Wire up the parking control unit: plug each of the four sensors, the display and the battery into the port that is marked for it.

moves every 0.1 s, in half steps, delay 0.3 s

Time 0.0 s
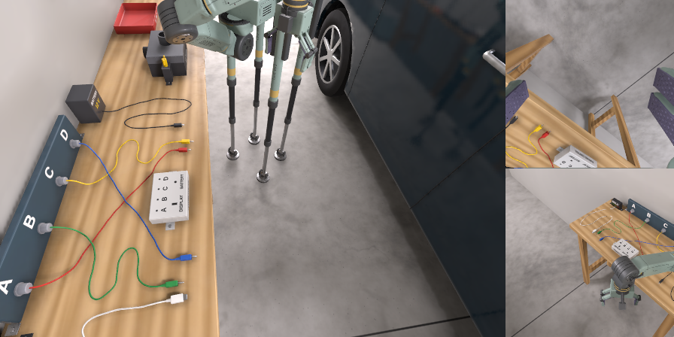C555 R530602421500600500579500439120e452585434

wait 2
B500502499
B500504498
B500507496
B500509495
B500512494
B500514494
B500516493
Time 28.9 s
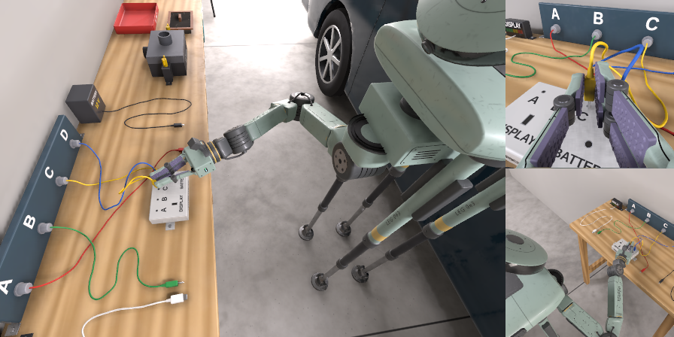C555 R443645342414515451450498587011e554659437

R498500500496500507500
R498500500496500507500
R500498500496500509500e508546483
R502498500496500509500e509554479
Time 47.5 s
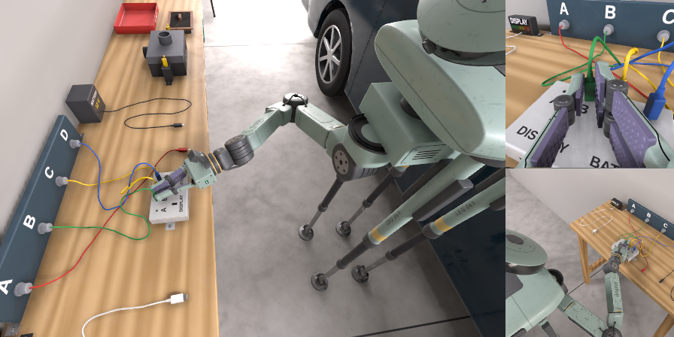C555 R444648333414517451451500587011e548659435

hold
hold
hold
hold
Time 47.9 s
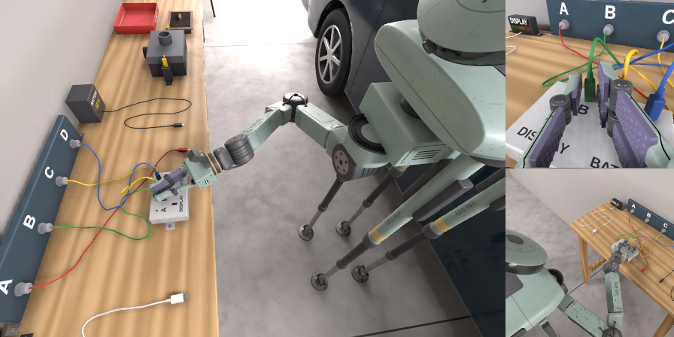C555 R444648333414517451451499587018e548658435

R517496508500500498500
R533490519501502494500
R543480536506504483500
R541474546508506471500
R528472549510508463500
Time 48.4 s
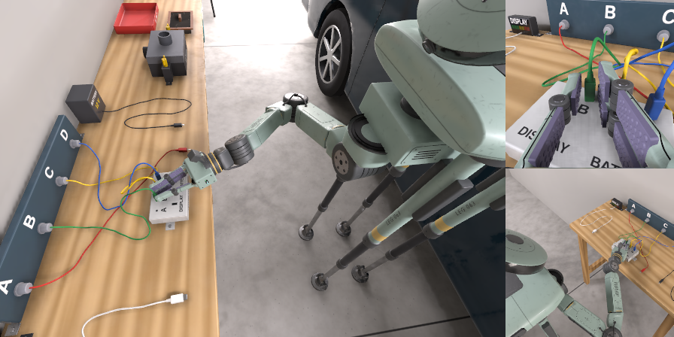C555 R446647334414518452451500587018e551656436

R515472551513510458506
R505472552514510456500
R503470552514510454500
R500472553515510452500
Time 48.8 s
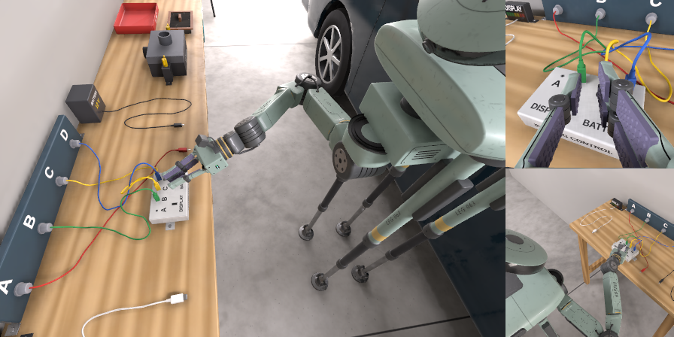C555 R453642343418538457456504589018e557629441

R500474553515510452500
R499482553515512450500
R495492550515512452500e451460471
R491504549515512452500e435484471
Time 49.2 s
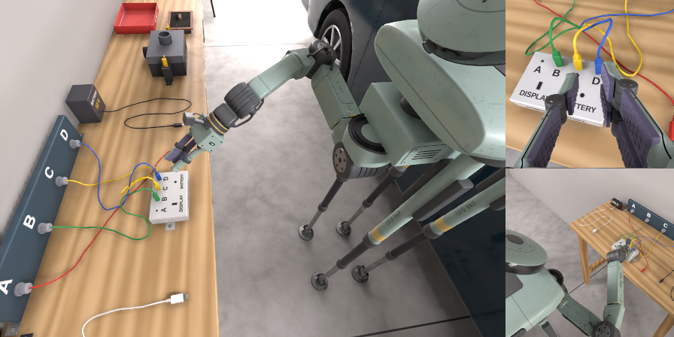C555 R454636354432566468464508593024e558606437

R487516550513512450500e429490468
R482524551515512450500e422500464
R483526549515510452500e421502460
R483530548515510452500e424498455
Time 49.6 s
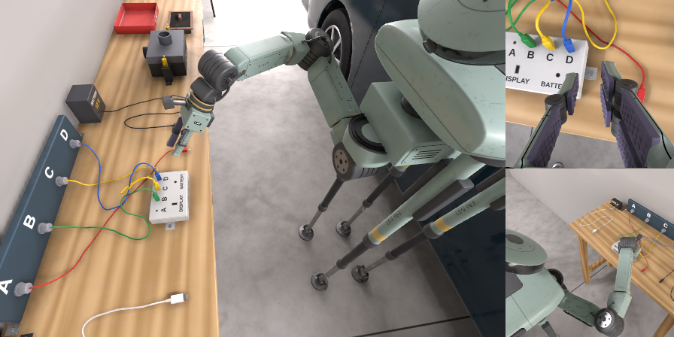C555 R453635365456588480475509596024e547600431

R483528548517512452500e429492450
R484528544516512456500e428492445
R488528536515510460500
R492530525511508468500e452498457
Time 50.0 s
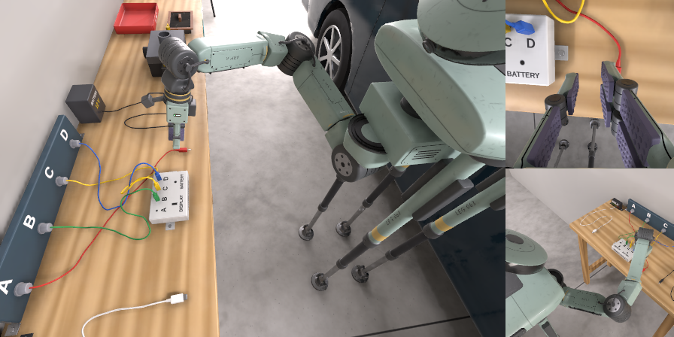C555 R449640375488599491484507599024e531600422

R495528511509506477500e466500468
R499518504506502489500e483502484
R500508500e493498492
hold
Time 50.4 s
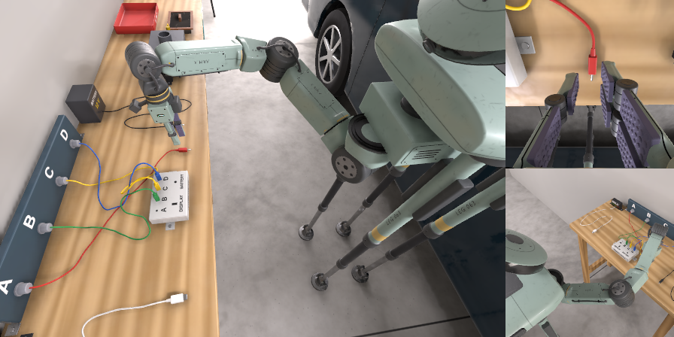C555 R447645381514599499492502600024e521599414

hold
R496524499500502500500
R492548498
R492556498
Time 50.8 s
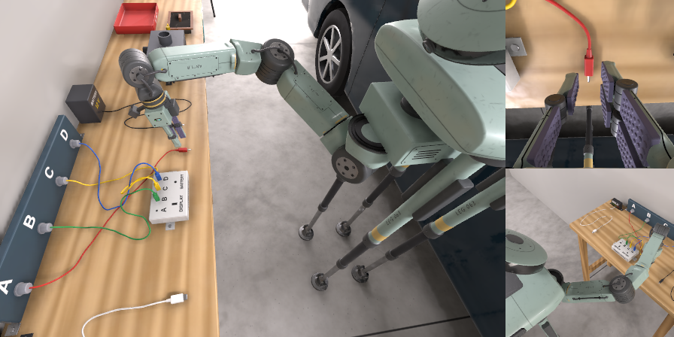C555 R447647381518598502492500600024e520599413

R494544499
R496526499500502502500
hold
hold
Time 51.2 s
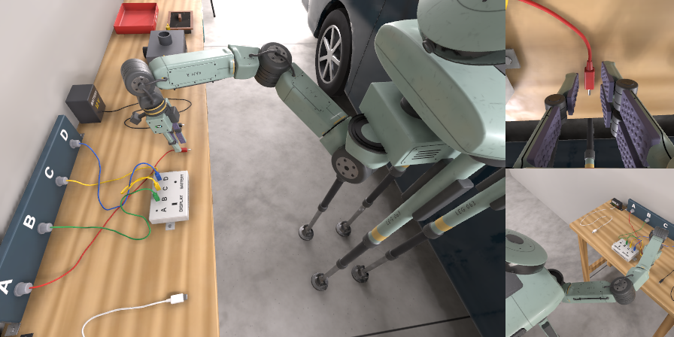C555 R446655381518598502493500600024e519603414

R500500500500500500476
hold
hold
hold
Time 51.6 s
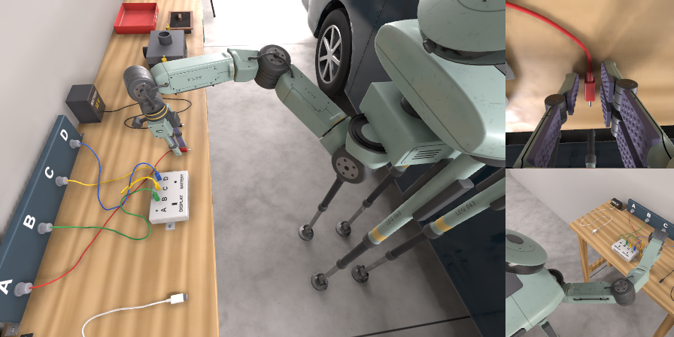C555 R446658381517599501494500600024e519604414

hold
hold
hold
hold
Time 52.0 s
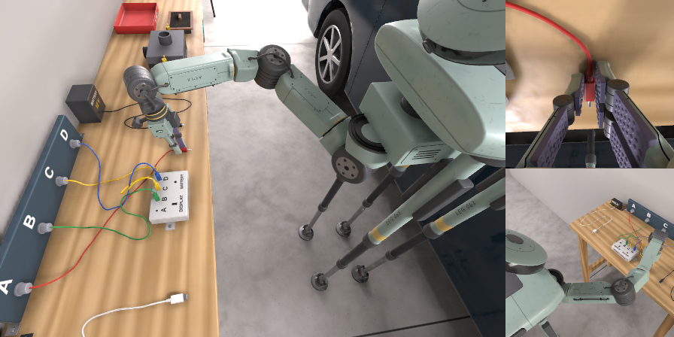C555 R446658381517599501494500600011e519604414

hold
hold
R505480495495496511500
R511460486493494523500
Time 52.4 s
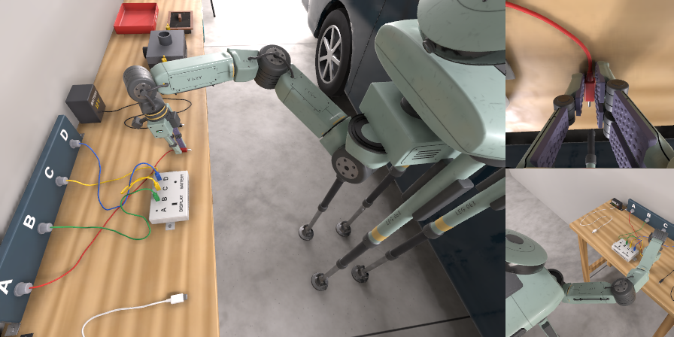C555 R446658381517599501494500600011e519604414

R517434479489492539500
R519426469486490546500e580484555
R518430455482486551500e574520562
R515444442482486553500e563540557
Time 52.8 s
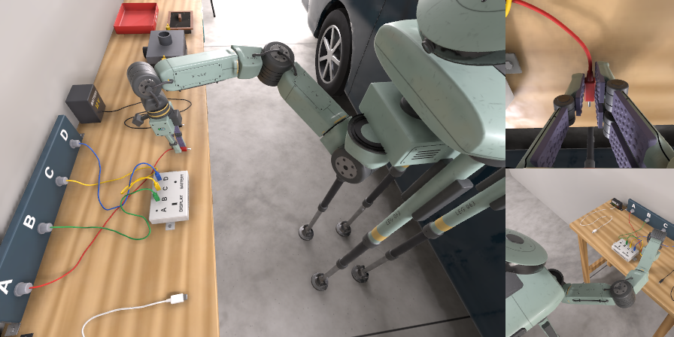C555 R447652379507600499491502600011e527600419

R510466426482488555500
R509482412482488555500
R509490404482486555500
R507492405482486553500
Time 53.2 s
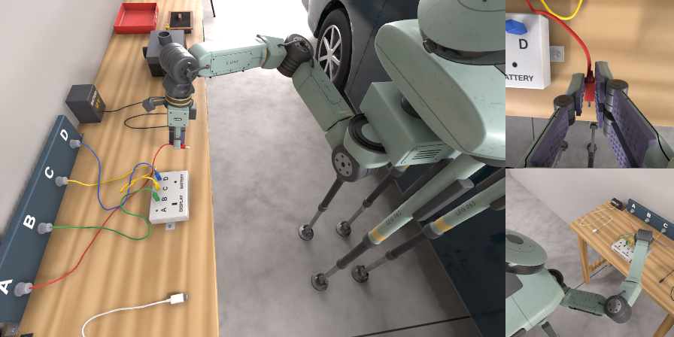C555 R450639370470595487480507598011e541605430

R507494405482486553500
R507494403482486555500
R504496407482486555500e488574508
R500498408482486555500e471602502
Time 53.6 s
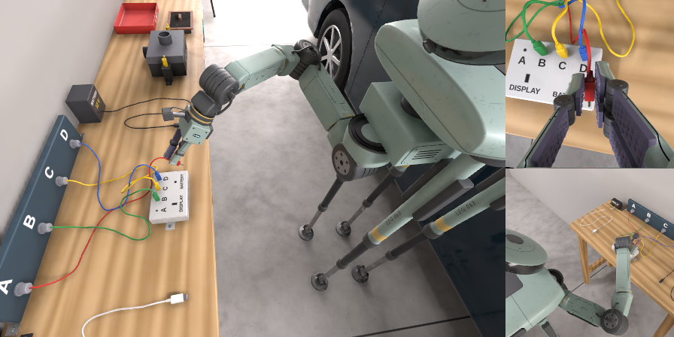C555 R452637350439574473468509594011e546613435

R478506421482486553500
R460516442485488550500
R461530465489490541500
R473536482492494527500e500602484
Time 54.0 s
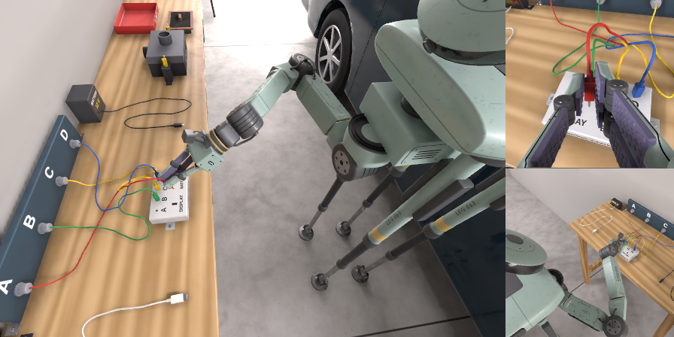C555 R453636331419542459457506590011e541632436

R487524495497498514500e506554491
hold
hold
hold
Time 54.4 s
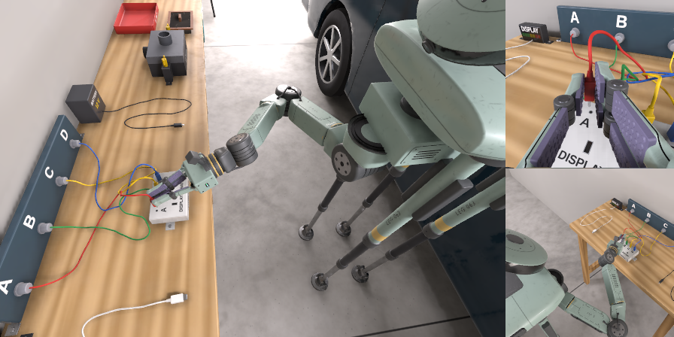C555 R446641325415518451450501587011e540653432

hold
hold
R500506500
R498510500
R498514502
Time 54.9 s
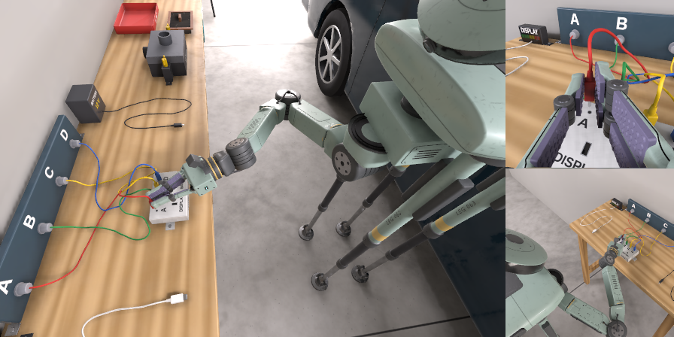C555 R446642325414517451451500587011e540653432

R500514502
R500516500
R500514498
R500510500
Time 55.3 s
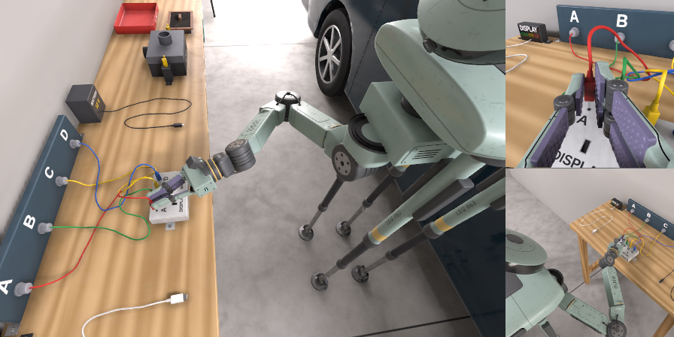C555 R445644325414517451451500587011e540655432

hold
hold
hold
R498508500
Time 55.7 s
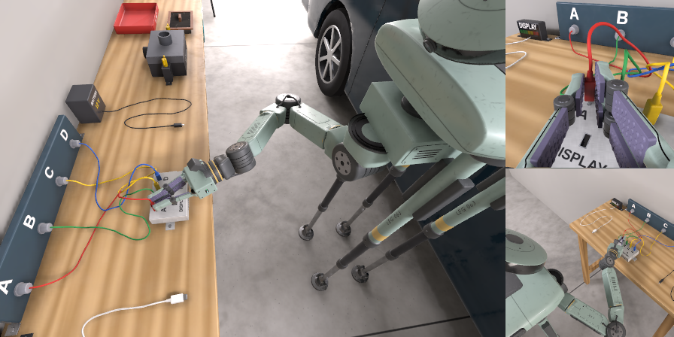C555 R446646325414516451451500587011e541657432

R498512500500500498500
R498516500501500496500
R498516500503500495500
R498520500
R498522500504500493500
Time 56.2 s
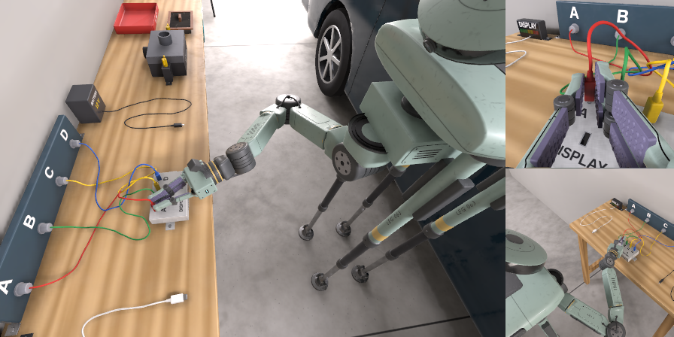C555 R446647325414517451450500587011e541658431

R496526499
R496524499504500493500e495484503
hold
hold
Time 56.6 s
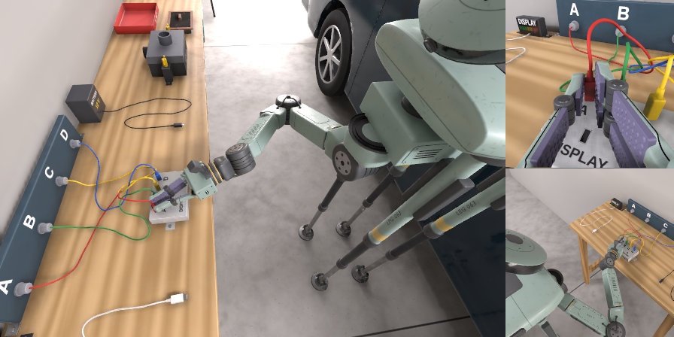C555 R446648325415518451450499587011e541658431

R498516500501502494500
R498510500499502496500
R498504500498500498500
R500498502498500500500e503514497
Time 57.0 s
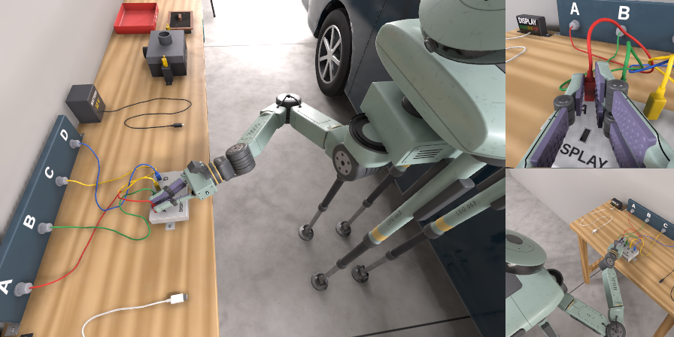C555 R446648325415517451450499587011e541658432

Re503516497
R500496500
hold
hold
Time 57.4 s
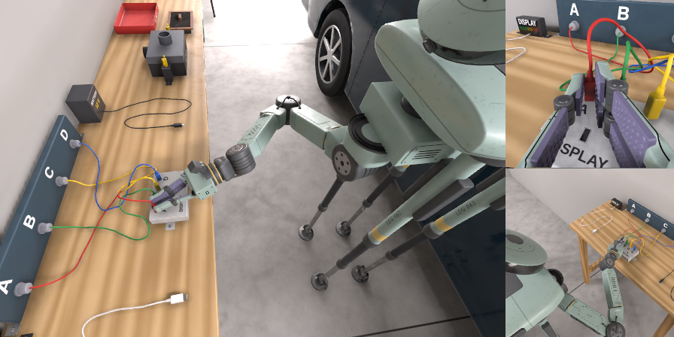C555 R446648325414517451450500587011e541660431

R500500500
hold
hold
hold
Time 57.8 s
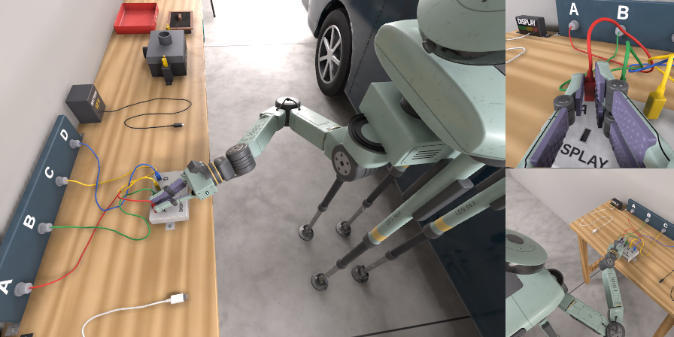C555 R446648325414517451451500587011e541660431

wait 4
R500500500500500500510
R500500500500500500507
hold
hold
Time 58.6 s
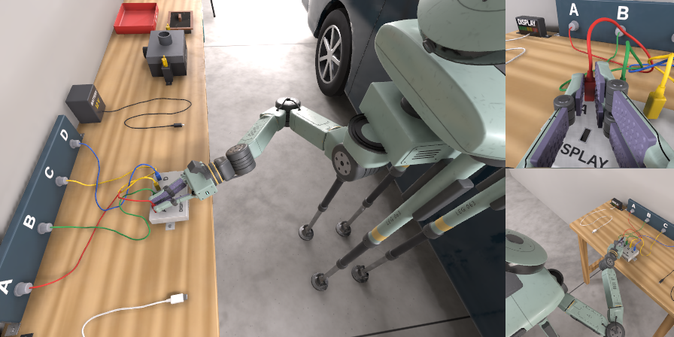C555 R446648325414517451451500587011e541660431

hold
hold
R516490510502502490500
R533480516507502479500
R547470508512504466500
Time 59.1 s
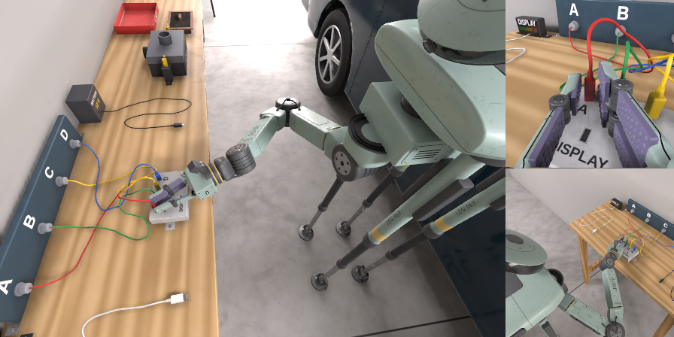C555 R446648325414517451451500587018e541660431

R548468488515506458500e463346502
R542466456519508451500
R534466430519508449511
R527466414519508449500
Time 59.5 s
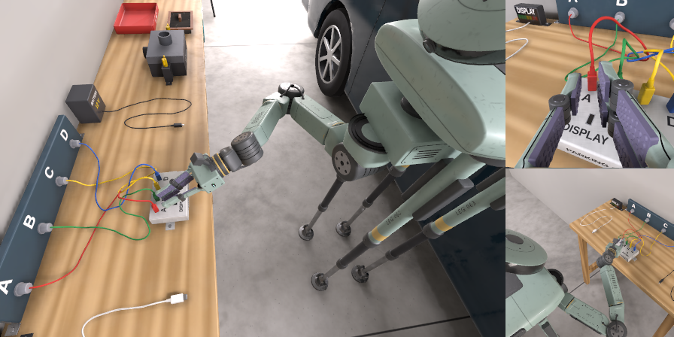C555 R454643326419538456454504589018e539639434

R524466409519508449500
R520474410519508449500
R515484413519508449500
R508498418518510449500e429454368
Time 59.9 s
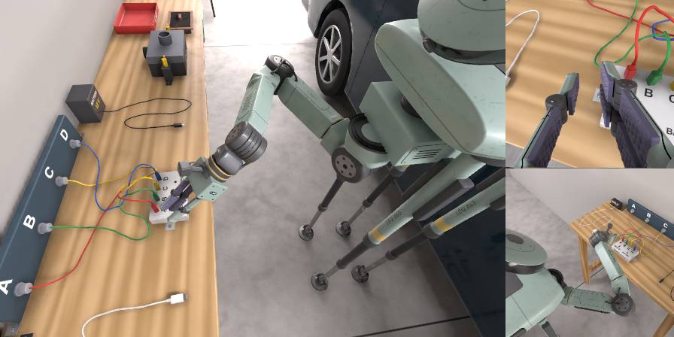C555 R460636310436569467461507592029e519610417

R503510423518510449500e427498367
R498522428518508449500e433516366
R496528427519508449500e448512366
R494526425519508449500e464500359
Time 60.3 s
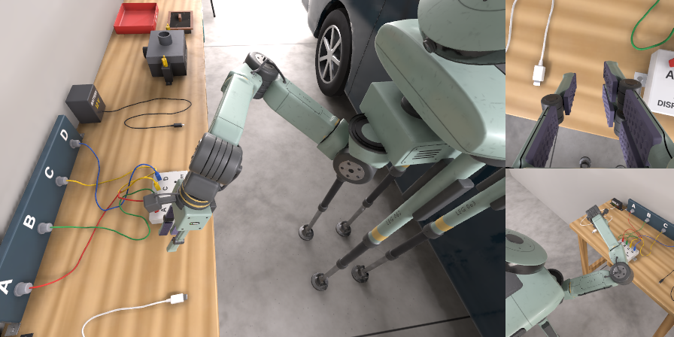C555 R462635293464591481470507595029e504601390

R494526425517508451500e476504358
R492526433516508454500
R494526445515508458500
R498528465512506466500
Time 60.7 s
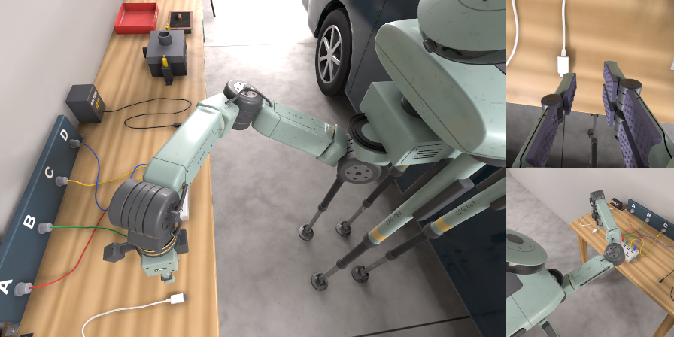C555 R461640278499600495477504597029e495602361

R500528484509504477500e500518443
R498516498505502489500e503504478
R500506500501502496500
hold
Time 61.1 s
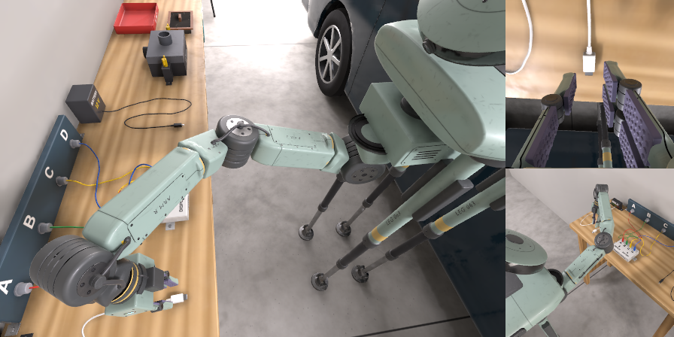C555 R461646270524597504481500598029e495607341

hold
hold
hold
R498498500
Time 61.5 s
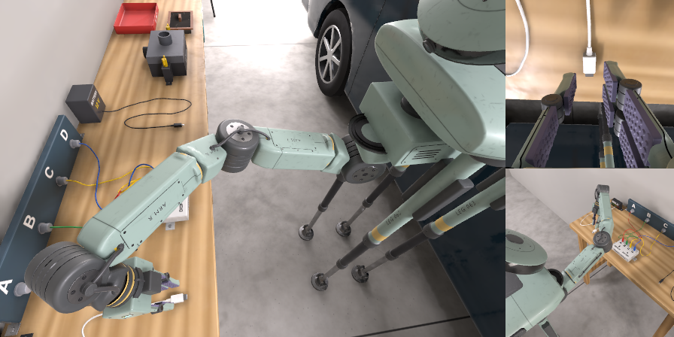C555 R461646270526596504482500598029e495607340

hold
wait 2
R498526500
R496550499
R494558499
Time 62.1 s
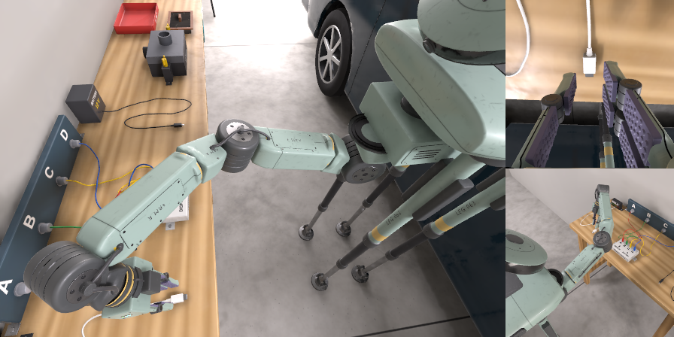C555 R460646270526597504482500598029e495607340

R496548499
R500528500
R500510500
hold
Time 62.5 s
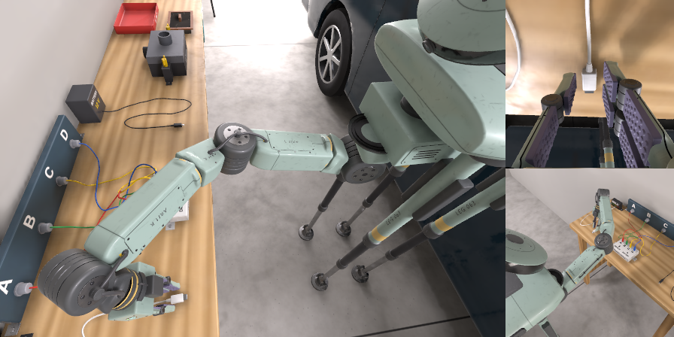C555 R460656270526596504482500598029e493612341

R498502500500500500471
hold
hold
hold
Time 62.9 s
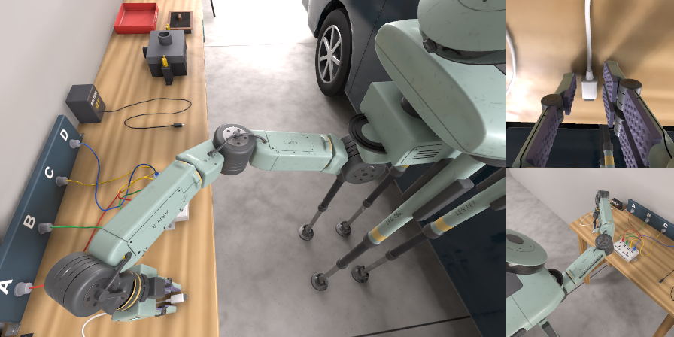C555 R460657270526597505482500598028e493612342

hold
hold
hold
hold
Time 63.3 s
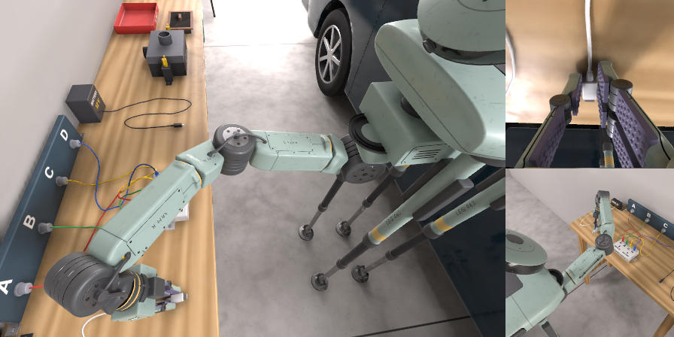C555 R459657270526597505482500598016e493612342

hold
hold
R501492504499500512500
R500480508497500524500
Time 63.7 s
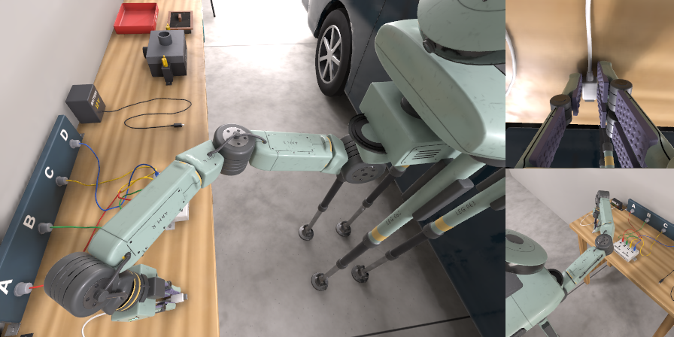C555 R459657270526597504482500598016e493612342

R501466515494502538500
R500460516492504545500
R502454519490504553500
R502454521490502553500e519460574
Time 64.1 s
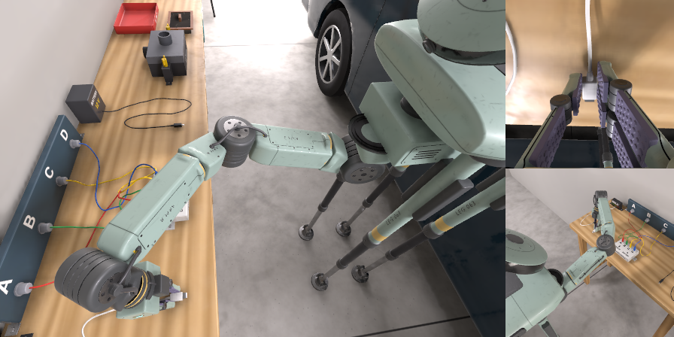C555 R459654271511599502483500598016e494607349

R501454523490502553500e512488568
R499456524490500553500e506508565
R499460534486492552500e512508583
R497468549483482548500
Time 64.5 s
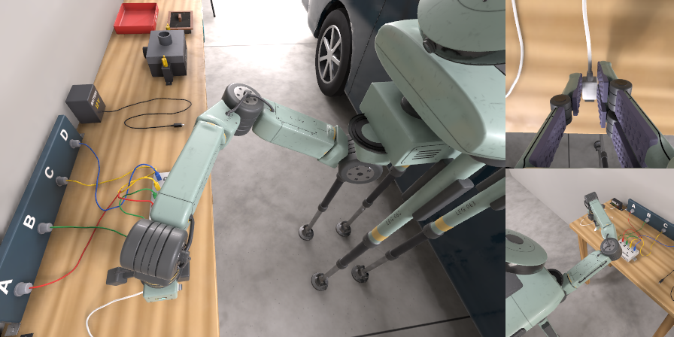C555 R460645275473596496485500599016e497599365

R494482564481470541500
R494492572480462535500
R494496574481458531500
R495496577481456531500
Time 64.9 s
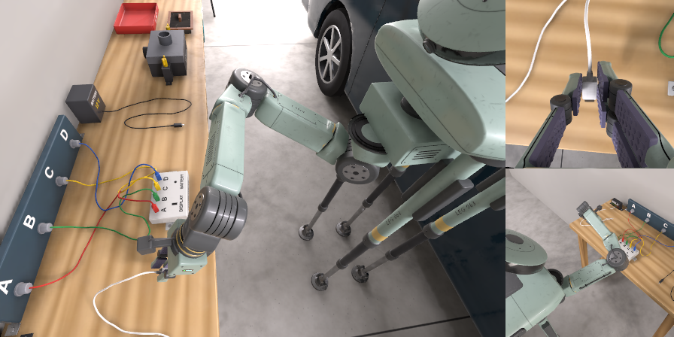C555 R459638285444580481473504596016e501602386

R495494577479456530500
R496496575479456530500
R495494577479456530500
R495496577481456531500
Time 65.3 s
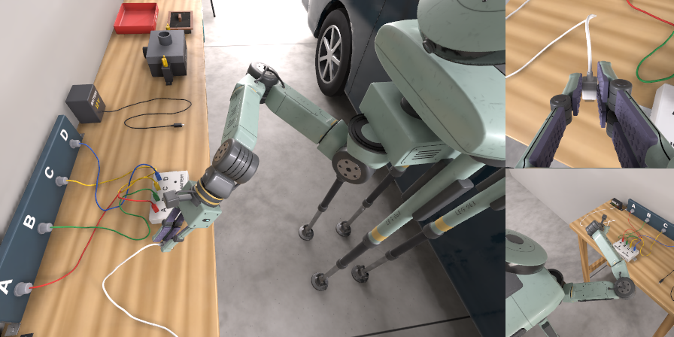C555 R458637300438563453444508583016e515619415

R492498572482456527500
R489500567483452523500
R487504557486448515500
R485508548490444510500
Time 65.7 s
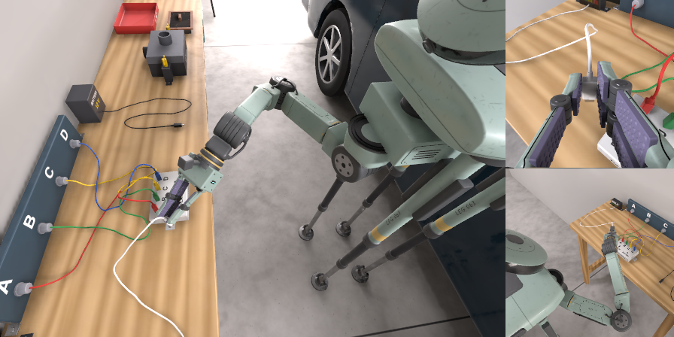C555 R457636316446542427421504561016e535643432

R486514538493444505500
R484514535493442503500
R487516532493444503500
R490518525496448501500
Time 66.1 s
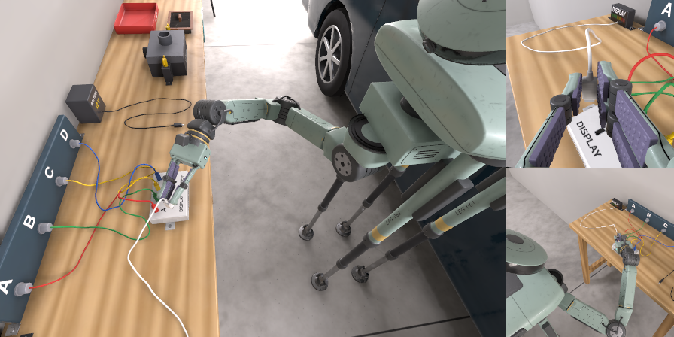C555 R454637326473531409404501529016e536661428

R497522514498458502500
R499522504498470502500
R502514498500484500500
hold
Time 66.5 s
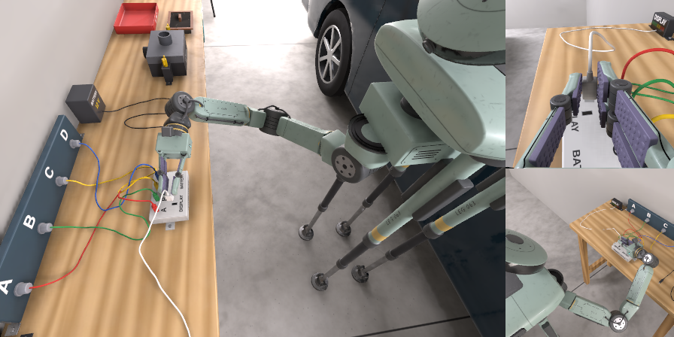C555 R452641332506526404400500494016e525664419

hold
hold
hold
R500506498
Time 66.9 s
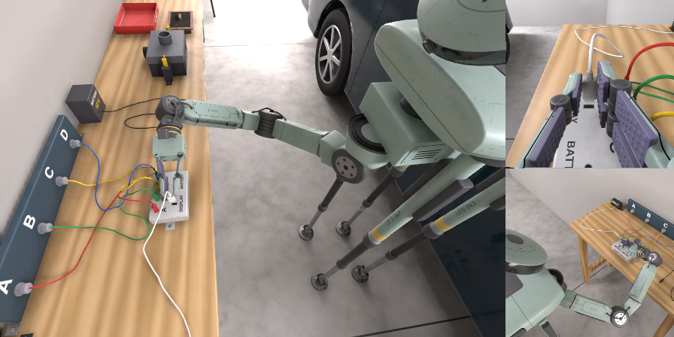C555 R452643332513526404401500487016e523664417

R500512498500500502500
R500516498
R500516500
R500516500
R500514500
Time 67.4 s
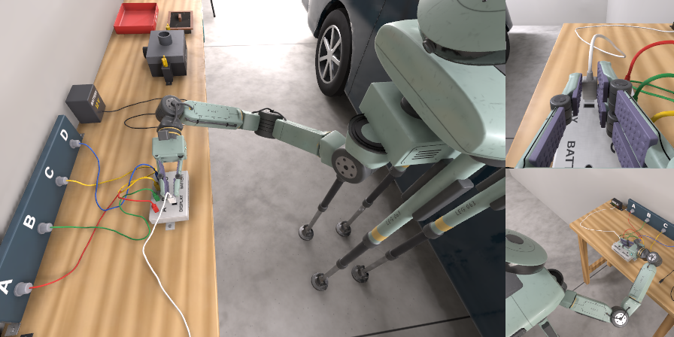C555 R452644332513526404401500487016e523665416

R500512500
hold
hold
hold
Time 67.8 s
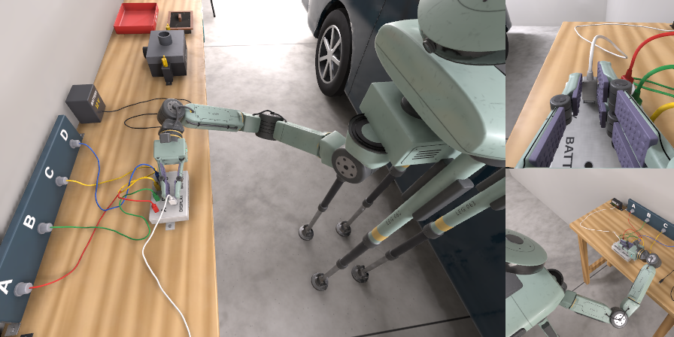C555 R453646332513525404401499487016e524667416

R498514500506500499500
R498518498508500500500
R498524498510500500500
R498526498
R498530498511498498500
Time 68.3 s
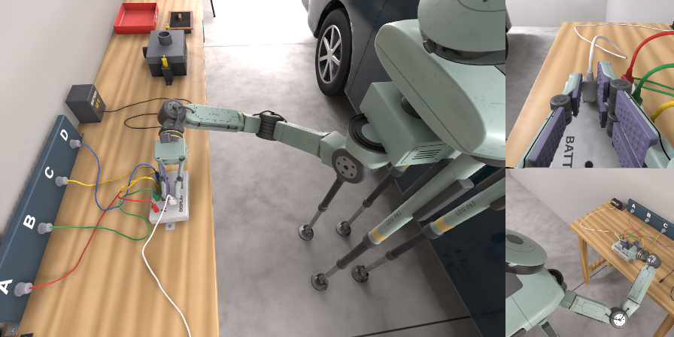C555 R453646332512525404401499487016e524666416

R498534498
hold
hold
R499518496504500499500
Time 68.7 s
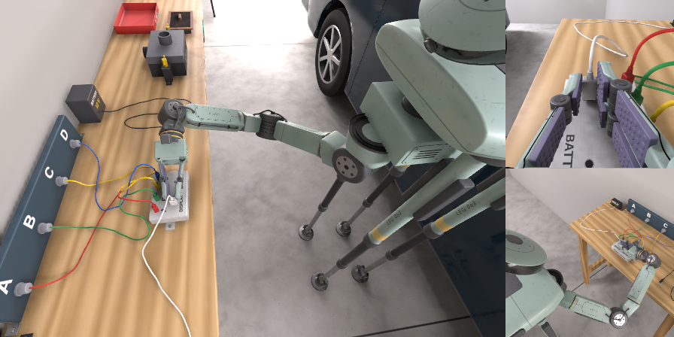C555 R453647332513527405401499487016e524666416

R498510498502500498500
R498504498500500498500
R498500498498500498500
R498498498
